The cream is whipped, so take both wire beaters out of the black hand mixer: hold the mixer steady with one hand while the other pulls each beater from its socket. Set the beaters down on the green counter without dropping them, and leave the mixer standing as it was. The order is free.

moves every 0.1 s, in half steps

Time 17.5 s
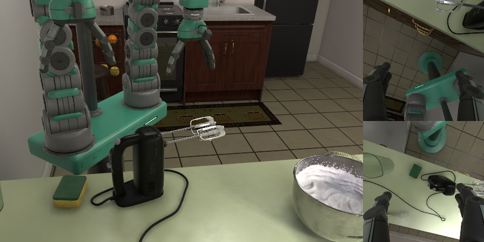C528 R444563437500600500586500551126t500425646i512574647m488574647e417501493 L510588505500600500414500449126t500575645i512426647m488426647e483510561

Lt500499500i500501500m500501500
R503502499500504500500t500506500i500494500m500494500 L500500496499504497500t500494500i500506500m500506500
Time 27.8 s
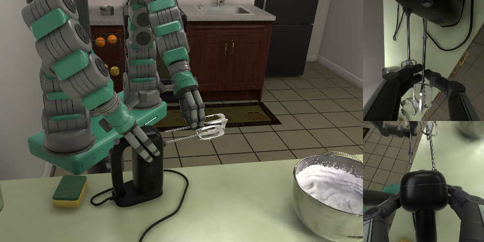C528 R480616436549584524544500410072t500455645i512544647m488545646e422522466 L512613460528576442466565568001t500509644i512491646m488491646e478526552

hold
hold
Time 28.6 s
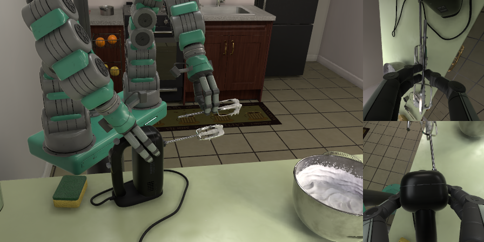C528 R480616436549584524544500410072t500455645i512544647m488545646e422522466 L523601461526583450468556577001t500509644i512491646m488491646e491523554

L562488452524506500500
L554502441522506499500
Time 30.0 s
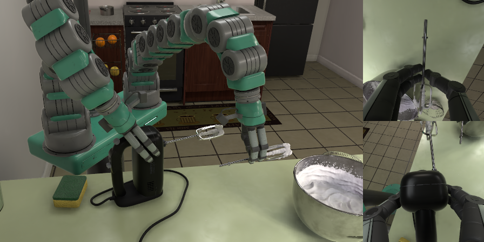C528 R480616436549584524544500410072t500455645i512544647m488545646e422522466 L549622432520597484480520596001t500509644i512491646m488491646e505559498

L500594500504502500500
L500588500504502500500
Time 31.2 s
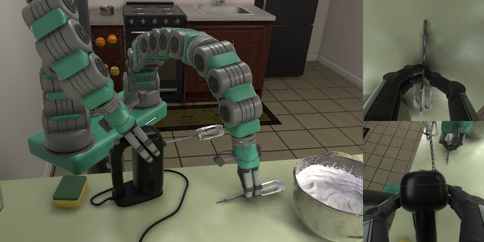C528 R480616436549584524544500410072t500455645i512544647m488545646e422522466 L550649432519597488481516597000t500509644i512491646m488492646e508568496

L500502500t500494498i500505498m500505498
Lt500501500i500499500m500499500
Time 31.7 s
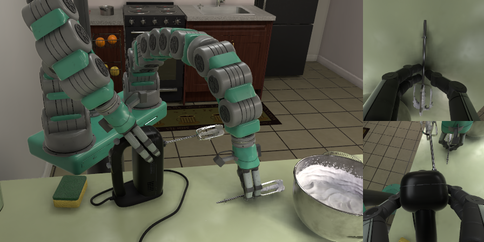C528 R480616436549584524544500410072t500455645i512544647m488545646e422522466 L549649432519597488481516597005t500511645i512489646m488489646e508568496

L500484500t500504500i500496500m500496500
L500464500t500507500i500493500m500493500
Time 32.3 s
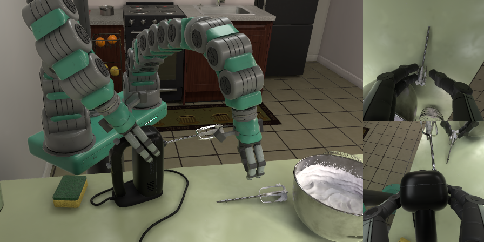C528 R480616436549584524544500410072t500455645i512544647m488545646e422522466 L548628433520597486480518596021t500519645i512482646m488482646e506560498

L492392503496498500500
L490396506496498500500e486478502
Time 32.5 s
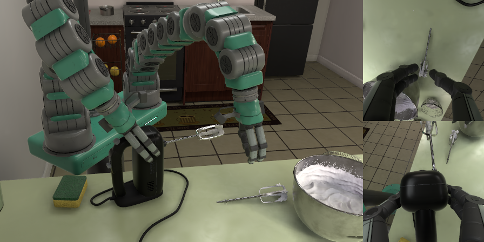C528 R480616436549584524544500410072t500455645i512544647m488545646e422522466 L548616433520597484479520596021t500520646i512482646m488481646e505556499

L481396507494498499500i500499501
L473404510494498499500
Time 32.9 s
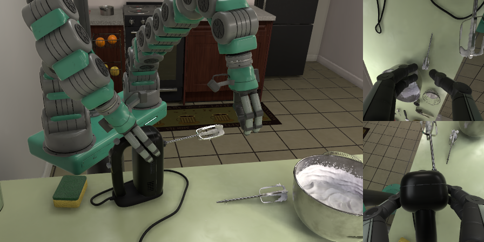C528 R480616436549584524544500410072t500455645i512544647m488545646e422522466 L543599435521596479478525594022t500520646i512481647m488481646e501547504

L476486513491496500500
L474486512491496500500
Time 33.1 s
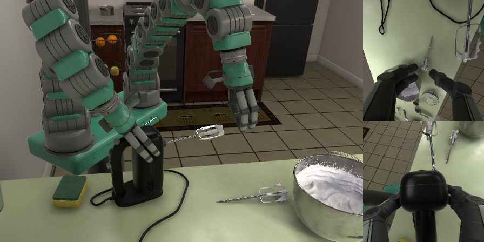C528 R480616436549584524544500410072t500455645i512544647m488545646e422522466 L540598437521595476477529593022t500520646i512481647m488481646e499541509

L474486512489496499500
L472488513487496499500
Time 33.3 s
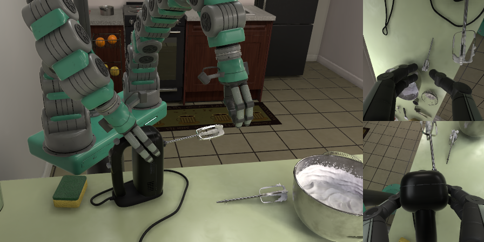C528 R480616436549584524544500410072t500455645i512544647m488545646e422522466 L537597438522594473475532591022t500520646i512481647m488481646e497537513

L462496520487496500500
L453500524484496501500
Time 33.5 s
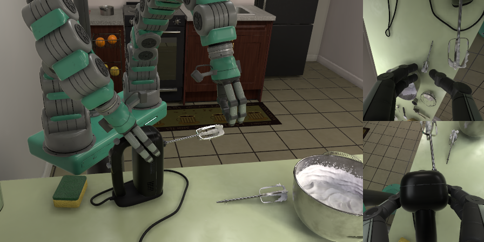C528 R480616436549584524544500410072t500455645i512544647m488545646e422522466 L533596440523592468474538589022t500520646i512481647m488481646e494532519

L449502525482494500500
L443504526480494500500
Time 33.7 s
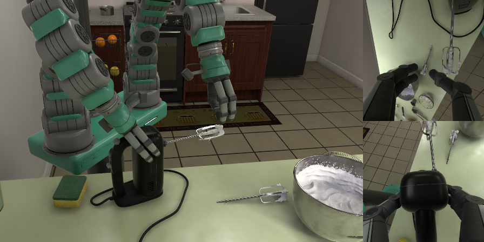C528 R480616436549584524544500410072t500456645i512544647m488545646e422522466 L527596443524589462472544585022t500520646i512481647m488481646e490528527

L435504529478494499500
L429508533478492501500
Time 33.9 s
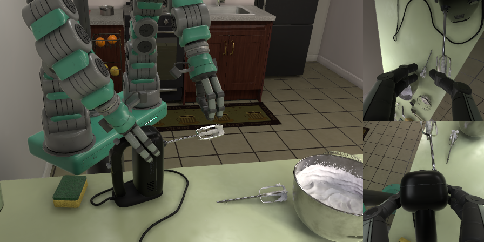C528 R480616436549584524544500410072t500455645i512544647m488545646e422522466 L520597446525586455470551581022t500520646i512481647m488481646e485524534

L426512536476492500500
L423514537471490500500
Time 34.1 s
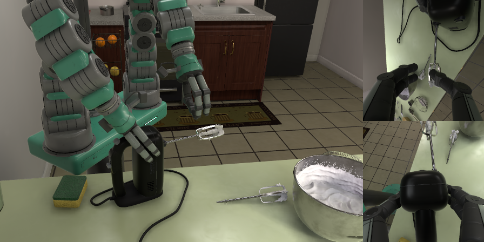C528 R480616436549584524544500410072t500455645i512544647m488545646e422522466 L514598449527582450468557576022t500520646i512481647m488481646e477522542

L443528522478492501500
L473546501
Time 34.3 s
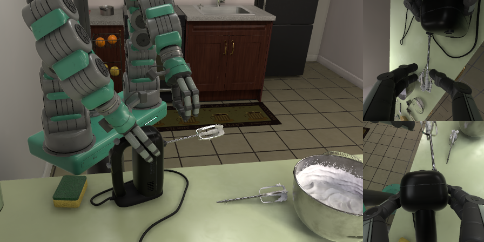C528 R480616436549584524544500410072t500456645i512544647m488545646e422522466 L506602451529576443466564568022t500520646i512481647m488481646e469523547

L493548486
L504536482
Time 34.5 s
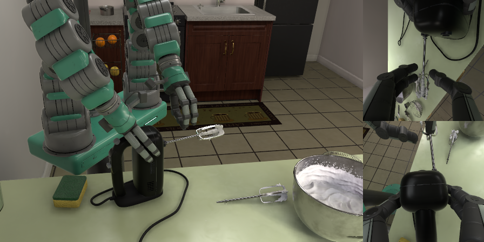C528 R480616436549584524544500410072t500455645i512544647m488545646e422522466 L506607450529577443465564569022t500520646i512481647m488481646e469525544

L508524484
L506518487
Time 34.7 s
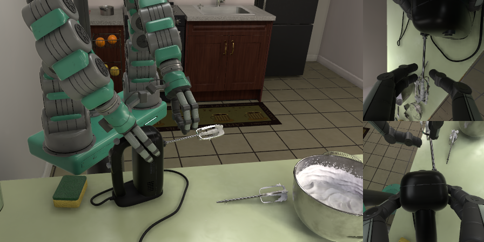C528 R480616436549584524544500410072t500455645i512544647m488545646e422522466 L507609448529577443466564569022t500520646i512481647m488481646e470527542

L504512491
hold
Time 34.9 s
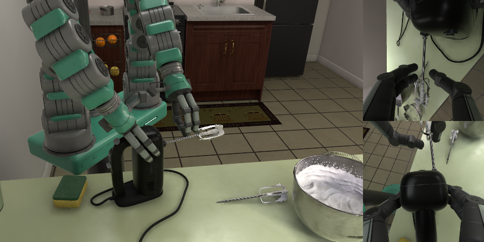C528 R480616436549584524544500410072t500455645i512544647m488545646e422522466 L507610447529577443466564569022t500520646i512481647m488481646e470527541

hold
L500500500
L502504496
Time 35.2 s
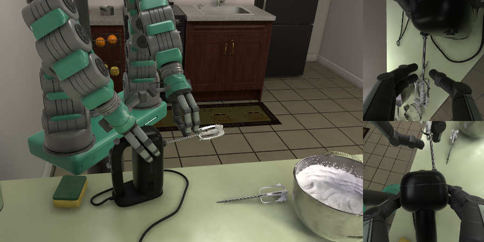C528 R480616436549584524544500410072t500455645i512544647m488545646e422522466 L507610447529577443466564569022t500520646i512481647m488481646e470527540

L503510493
L504512491
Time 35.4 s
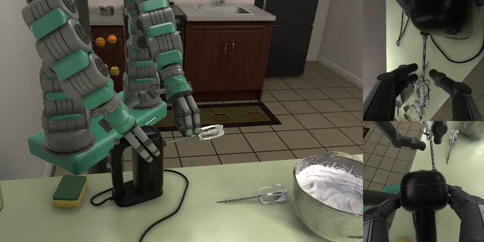C528 R480616436549584524544500410072t500455645i512544647m488545646e422522466 L508612446529577443466564569022t500520646i512481647m488481646e471528539

L504510491
L503506495
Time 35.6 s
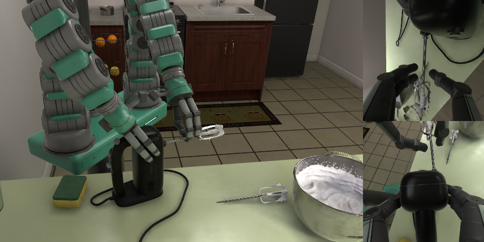C528 R480616436549584524544500410072t500455645i512544647m488545646e422522466 L508613445529577443466564569022t500520646i512481647m488481646e471529538

hold
Lt500496500i500504500m500502501
Lt500494500i500506500m500504501
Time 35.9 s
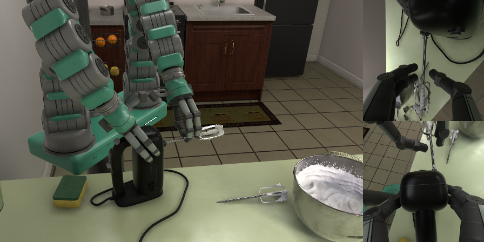C528 R480616436549584524544500410072t500455645i512544647m488545646e422522466 L508613445529577443466564569021t500519646i512481647m488482646e471529538

Li500506499m500504500
Lt500494500i500506500m500506500
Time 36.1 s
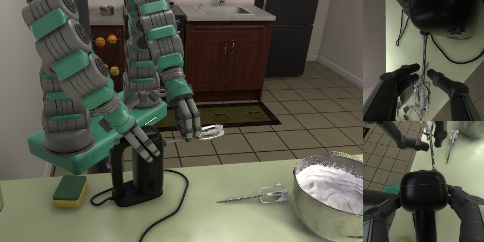C528 R480616436549584524544500410072t500455645i512544647m488545646e422522466 L508613445529577443466564569013t500515646i512485647m488484647e471529538

Lt500494500i500506500m500506500
Lt500494500i500505500m500505500
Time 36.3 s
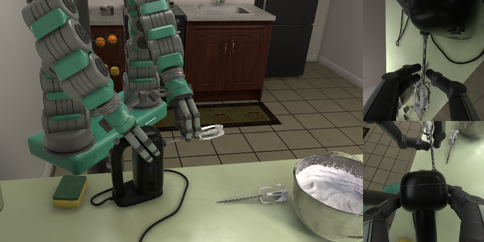C528 R480616436549584524544500410072t500455645i512544647m488545646e422522466 L508613445529577443466564569007t500512646i512488647m488487647e471529538

Lt500494500i500506500m500506500
Lt500500499i500501499m500506499
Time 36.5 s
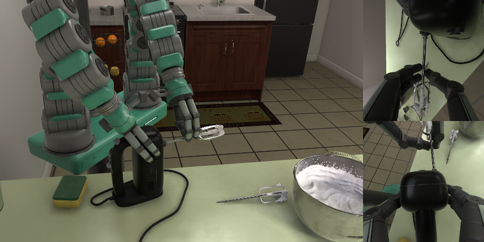C528 R480616436549584524544500410072t500456645i512544647m488545646e422522466 L508613445529577443466564569003t500510647i512490648m488490648e471529538

Lt500495498i500504499m500503499
Lt500489494i500508496m500507496
Lt500482491i500513494m500511494
Lt500481491i500514494m500513494
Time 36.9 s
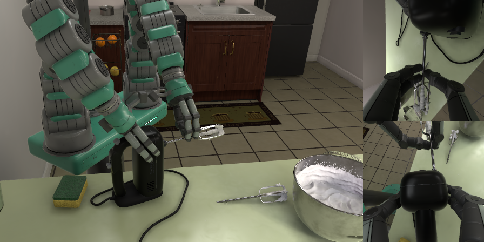C528 R480616436549584524544500410072t500456645i512544647m488545646e422522466 L508613445529577443466564569000t500509646i512491647m488491646e471529538

Li500514494
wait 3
L502498501
L504498502
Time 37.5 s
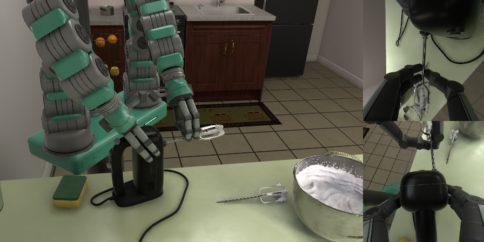C528 R480616436549584524544500410072t500456645i512544647m488545646e422522466 L508613445529577443466564569000t500509646i512491647m488491646e471529538

hold
hold
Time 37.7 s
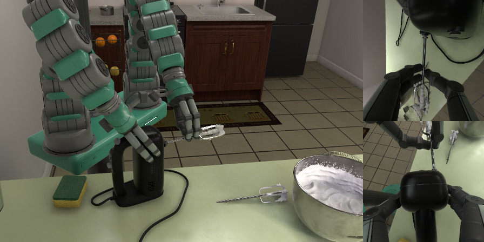C528 R480616436549584524544500410072t500456645i512544647m488545646e422522466 L509613445529577443466564569000t500509646i512491647m488491646e472529538

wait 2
L505498503
L509498504
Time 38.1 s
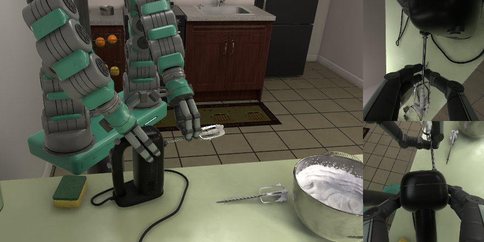C528 R480616436549584524544500410072t500456645i512544647m488545646e422522466 L509613445528577443466564569000t500509646i512491647m488491646e472529538

L513498506
L518498509
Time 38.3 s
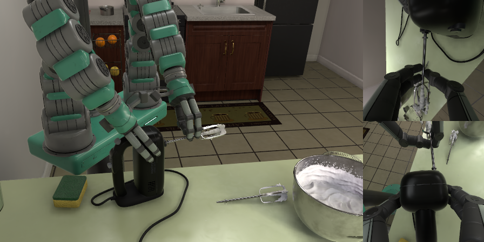C528 R480616436549584524545500410072t500456645i512544647m488545646e422522466 L510613446529577443466564569000t500509646i512491647m488491647e473529539

L524500514
L532500517
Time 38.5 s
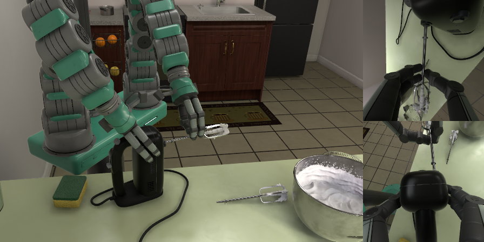C528 R480616436549584524544500410072t500456645i512544647m488545646e422522466 L512613447528577443466564569000t500509646i512491647m488491647e475529540

L531500514
L524500511
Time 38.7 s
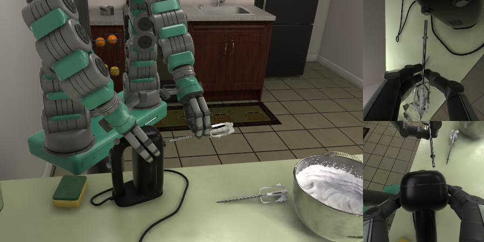C528 R480616436549584524544500410072t500455645i512544647m488545646e422522466 L516613449528577443466564569000t500509646i512491647m488491647e478528541

L513500506
hold
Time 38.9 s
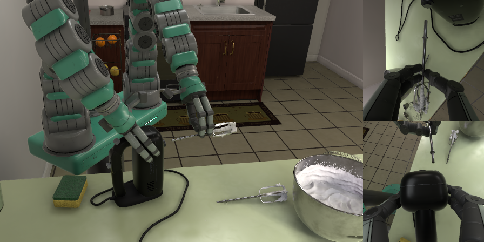C528 R480616436549584524544500410072t500455645i512544647m488545646e422522466 L518612450528577443466564569000t500509646i512491647m488491647e479528542

hold
hold
Rt500517498i500487499m500486499 L510502498504502500500
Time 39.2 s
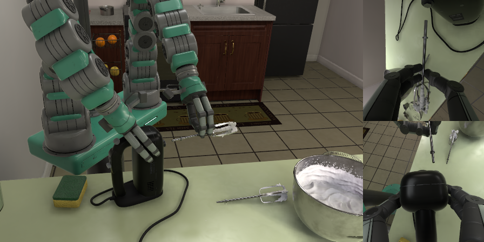C528 R480616436549584524544500410072t500456645i512544647m488545646e422522466 L518613450529577443466564569000t500509646i512491647m488491647e479528542

Rt500502500i500499500m500499500 L521506497511504501500
Rt500499500i500501500m500501500 L538510494521506503500
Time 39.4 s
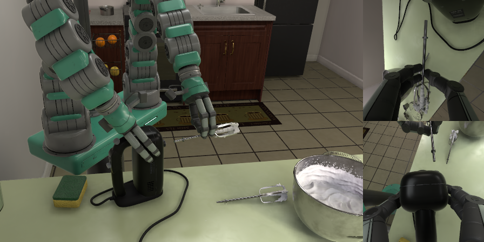C528 R480616436549584524544500410074t500455645i512544647m488546646e422522466 L520613449527579445466561572000t500509646i512491647m488491647e482529540

Rt500499500i500502500m500502500 L553512492527510504500
Rt500499500i500502500m500502500 L561516489531512504500
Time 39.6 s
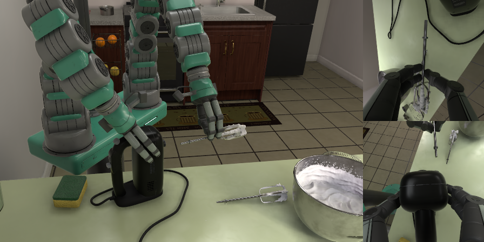C528 R480616436549584524544500410077t500453645i512546647m488547646e422522466 L525614448524585453468553579000t500508646i512491647m488491647e489530536

Rt500498500i500502500m500502500 L561518489533512505500
Rt500492500i500507500m500507500 L553524490535512505500
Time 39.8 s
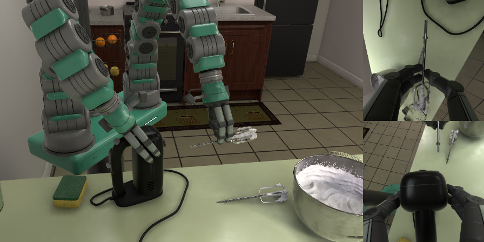C528 R480616436549584524544500410078t500452645i512547647m488548646e422522466 L532616447521590462471542586000t500508646i512491647m488491647e496533530

Rt500486500i500512500m500512500 L547534493534512503500
Ri500512500 L541554493530510503500
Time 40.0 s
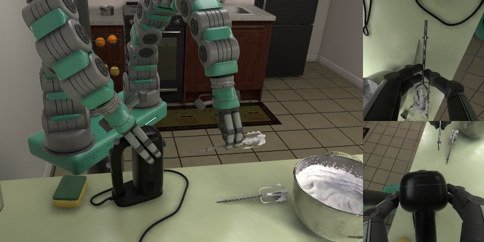C528 R480616436549584524544500410091t500445646i512552647m488554647e422522466 L537620447517595474475530592000t500508646i512491647m488491647e501538522

R500496500t500493500 L534570494523508502500
R498484499t500498500 L520584494520506500500
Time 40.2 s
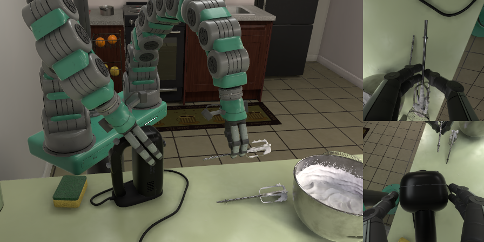C528 R480616436549584524544500410103t500439646i512559647m488559647e422522467 L541627447515597482477521595000t500508646i512491647m488491647e504544515

R496466498 L508592497517506501500
R495448497 L503578499513504501500
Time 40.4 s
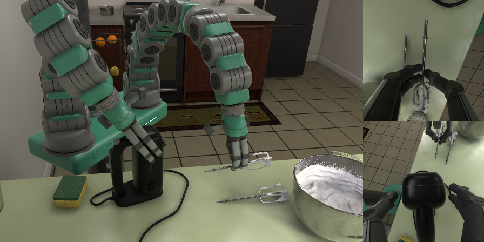C528 R480613436549584524544500410104t500439646i512560647m488560647e422521468 L542637446514598488480515597000t500508646i512491647m488491647e506551509

R493434497 L500562500509504500500
R490426493 L498542499504502500500
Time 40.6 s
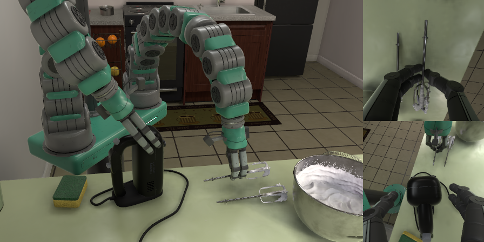C528 R479606436549584523544499410104t500439646i512560647m488560647e421518470 L542645446514599492481511598000t500508646i512491647m488491647e506555506

R484422492 L500526500
R479420488 L500518500500500500500
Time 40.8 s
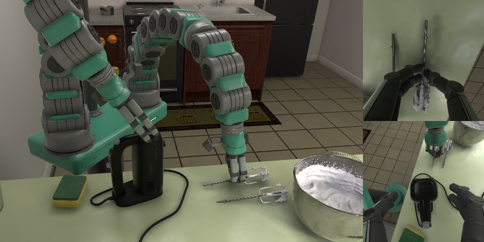C528 R478599435549584523544499410104t500439646i512560647m488560647e419515472 L542647446514599492481510598000t500508646i512491647m488491647e507557505

R477420487 L500514500
R481436489
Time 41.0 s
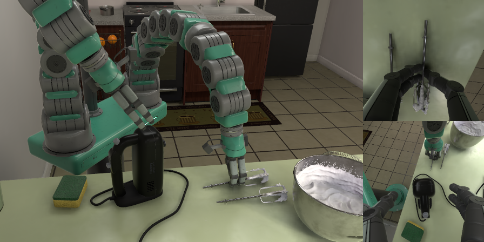C528 R475588434549584523544499410104t500439646i512560647m488560647e417512473 L542649446514599492481510598000t500508645i512491647m488491647e507558505

R486456491
R493480497
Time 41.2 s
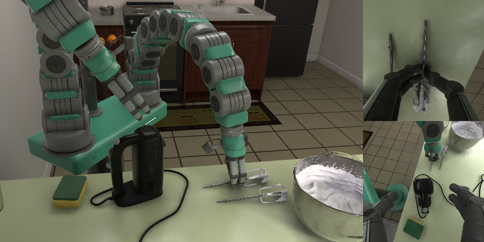C528 R473584433549584523544499410104t500439646i512560647m488560647e416511473 L542649446514599492481510598000t500508645i512491647m488491647e507558505

hold
hold
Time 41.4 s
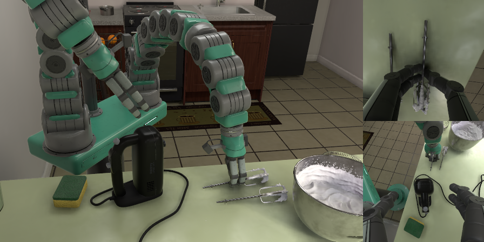C528 R473582433549584524544500410104t500439646i512560647m488560647e415511473 L542649446514599492481510598000t500508645i512491647m488491647e507558505

Lt500488494i500511495m500510495
Lt500496498i500504498m500504498
